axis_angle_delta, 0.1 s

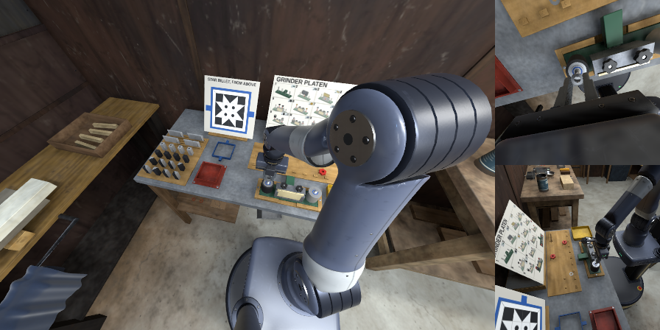R 381 163 125, 0 0 -100, -1 -100 0, 22. Base. Camera 12 170 703, 57 13 -81, 22 -97 0

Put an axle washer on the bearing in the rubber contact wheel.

position: 0.0 0.0 -1.8; gripper: 1.3
base: 0.0 0.0 0.0
